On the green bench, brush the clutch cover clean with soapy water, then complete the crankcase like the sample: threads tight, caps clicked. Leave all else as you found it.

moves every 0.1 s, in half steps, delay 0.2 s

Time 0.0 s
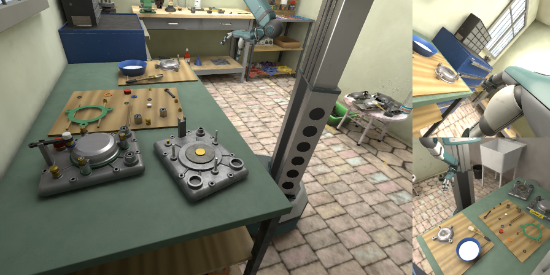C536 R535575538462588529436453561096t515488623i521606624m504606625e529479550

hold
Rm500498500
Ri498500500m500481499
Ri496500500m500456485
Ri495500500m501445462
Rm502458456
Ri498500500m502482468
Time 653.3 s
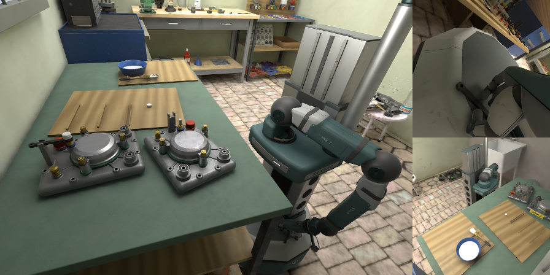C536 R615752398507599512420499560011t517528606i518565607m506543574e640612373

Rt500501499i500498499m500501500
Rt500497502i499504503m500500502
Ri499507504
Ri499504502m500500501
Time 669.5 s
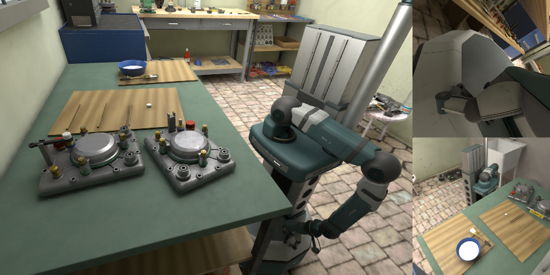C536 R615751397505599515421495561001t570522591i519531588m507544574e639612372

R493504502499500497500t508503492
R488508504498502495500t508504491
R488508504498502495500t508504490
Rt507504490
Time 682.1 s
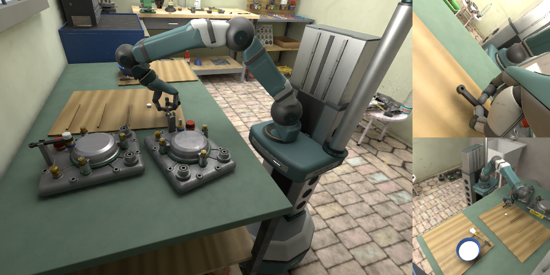C536 R470608434506599486598497522001t518534607i519555608m506545563e527537434

R501508498500498500500
R503516499
R503520499
R502520501500500500500
R500516500
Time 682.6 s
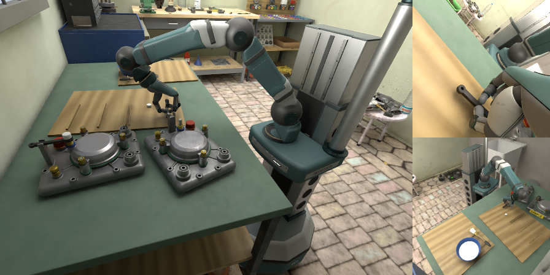C536 R471610433506599486597497522001t518534607i519555608m506545563e527537434

R500510500
hold
hold
hold
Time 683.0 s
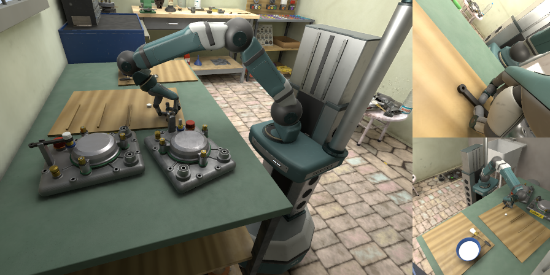C536 R471613434506599486597497522001t518534607i519555608m506545563e527537434

Rt500503498i501495497
Rt500500501i500499500
Rt500498500i500502500
Rt500495501i499504500
R500502500t500492499i499512499m500499503
Rm500499506
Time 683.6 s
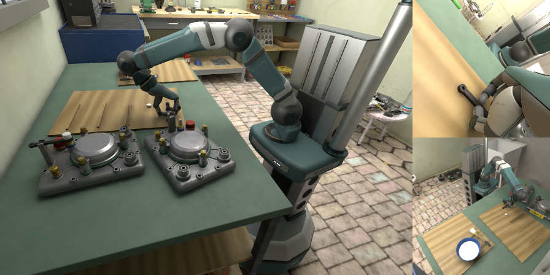C536 R471613433506599486597498522002t518533607i519555609m506545563e527537434

Rt499499499m500500506
Rt500502500i500501500m500500506
Rm500500505
Rm500500504
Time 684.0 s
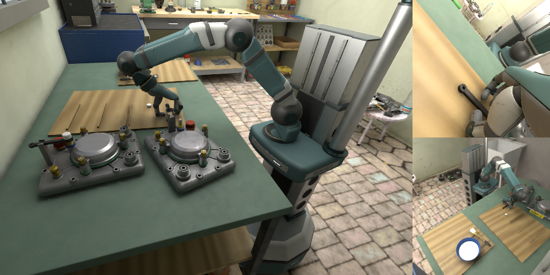C536 R471613433506599486597497522014t518526606i518566608m506544568e526537434

hold
hold
R500492500
R500480500499500502500
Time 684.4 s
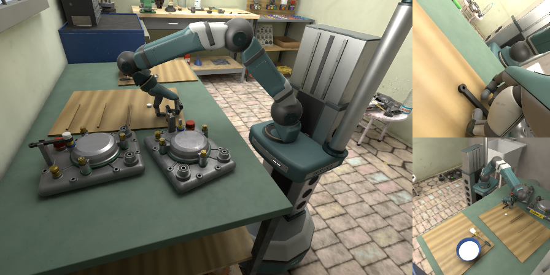C536 R471613433506599486597497522012t518528606i518566608m506544574e526537434

R500462500501500504500
R500446500500500506500
R500444500500500506500
R500454500
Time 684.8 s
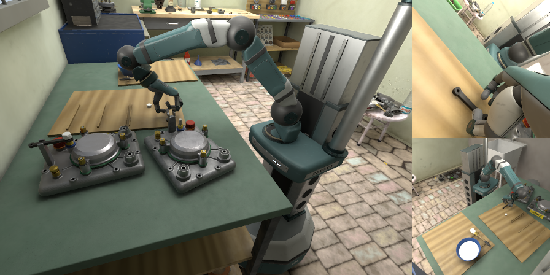C536 R471608433504599486598499522012t518528606i518566608m506544574e528536434

R500470500499500502500
R500488500499500502500
hold
R500500500
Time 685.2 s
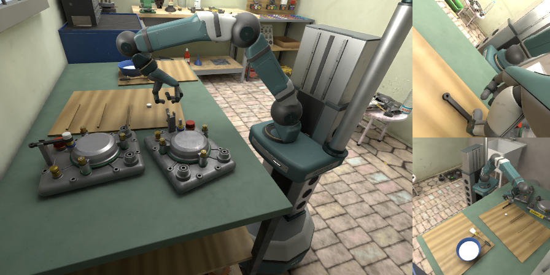C536 R471600433501599485597502522012t518528606i518566608m506544574e531534434

hold
R500498500
R500494500
R500486500e500488500
R500478500e500478500
R500472500e500468500
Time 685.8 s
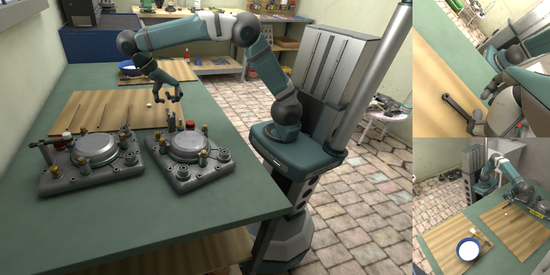C536 R471599433501599485597503522012t518528606i518566608m506544574e531533434

R500468500e500464500
R500460500e500458500
R500454500e500456500
R500446500e502454501
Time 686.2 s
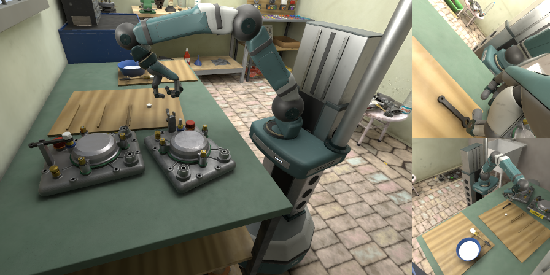C536 R471593433501599485597503522012t518528606i518566608m506544574e532528434

R500444500e502454501
R500450500e502454501
R500454500e500454500
R500456500e500454500
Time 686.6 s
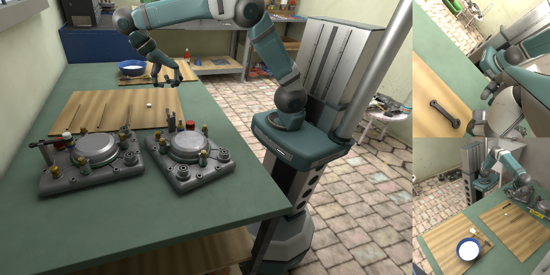C536 R471583433501599485597503522012t518528606i518566608m506544574e532518434

R500454500e500454500
R500454500e500454500
R500452500e500454500
R500456500e500456500
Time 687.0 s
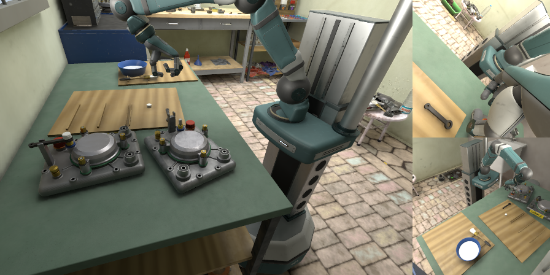C536 R471573433501599485597503522012t518528606i518566608m506544574e532509434

R500456500e500456500
R500458500e500456500
R500454500e500456500
R500456500e500456500
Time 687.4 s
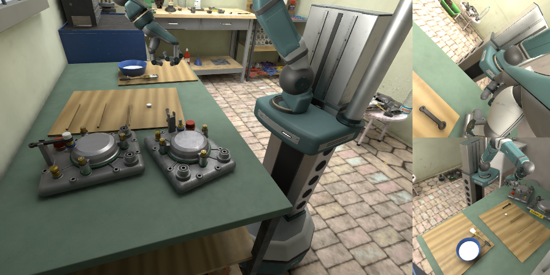C536 R471564433501599485597503522012t518528606i518566608m506544574e532499434

R500458500e500456500
R500458500e500456500
R500456500e500456500
R500456500e500456500
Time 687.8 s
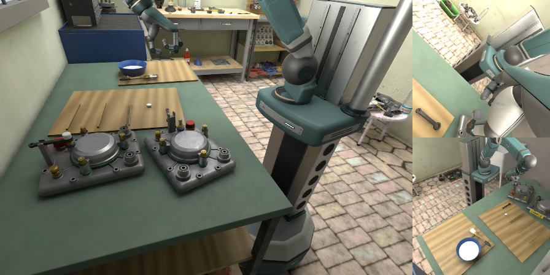C536 R471555433501599485597503522012t518528606i518566608m506544574e532490434

R500456500e500456500
R500456500e500456500
R500456500e500456500
R500456500e500456500
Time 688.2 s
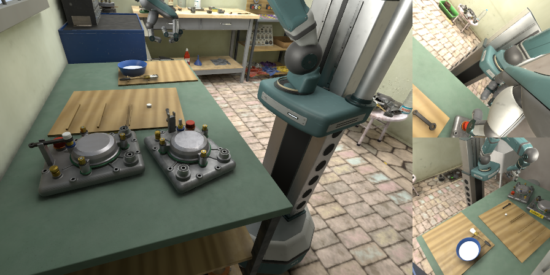C536 R471546433501599485597503522012t518528606i518566608m506544574e532481434

R500458500e500456500
R500456500e500456500
R500456500e500456500
R500454500e500456500
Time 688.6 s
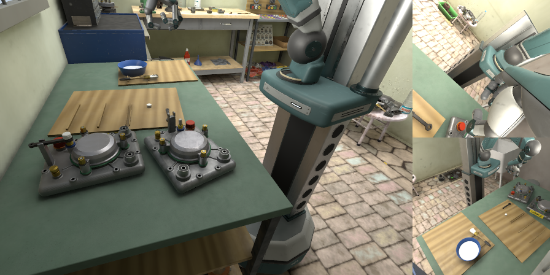C536 R471537433501599485597503522012t518528606i518566608m506544574e532472434

R500456500e500456500
R500456500e500456500
R500456500e500456500
R500456500e500456500
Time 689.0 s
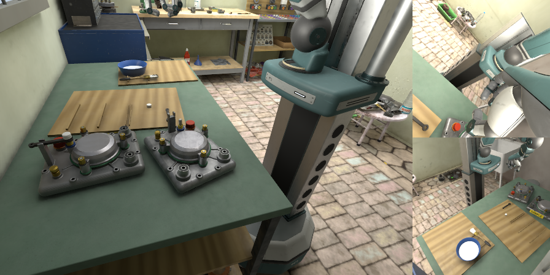C536 R471527433501599485597503522012t518528606i518566608m506544574e532463434

R500456500e500456500
R500456500e500456500
R500456500e500456500
R500458500e500456500
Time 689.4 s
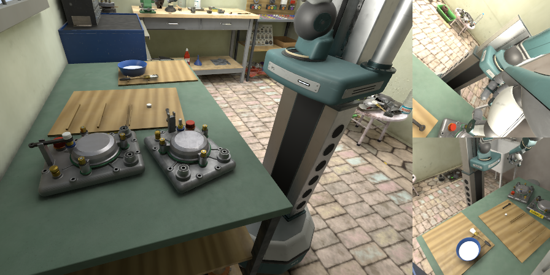C536 R471518433501599485597503522012t518528606i518566608m506544574e532454434

R500462500e500456500
R500468500e500456500
R500474500e500466500
R500482500e500478500
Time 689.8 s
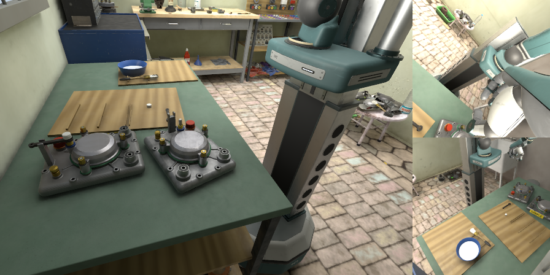C536 R471510433501599485597503522012t518528606i518566608m506544574e532445434

R500488500
hold
hold
hold
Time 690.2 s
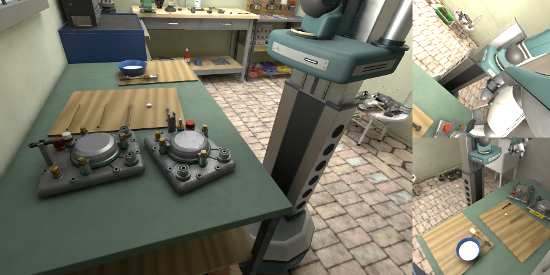C536 R471506434501599485597503522012t518528606i518566608m506544574e531440434

R502512501492490505500t500501500i500498500
R502526501483480511500t500502499i500497499
R502546501474464518500t500501500i500499500
R500562500468452525500t500503499i500497499m500500499
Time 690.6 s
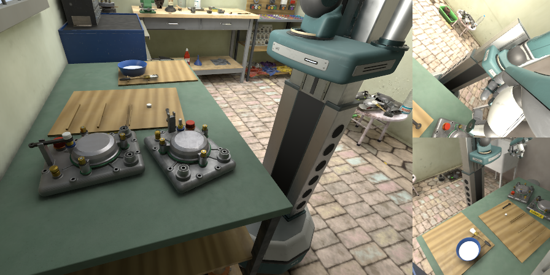C536 R471507433499598482596506527011t518529606i518565608m506544574e532439434

R499572502466444528500t500500501i500500501m500500501
R501572503468440529500
R502572501472438530500
R500572500476436532500i500501500
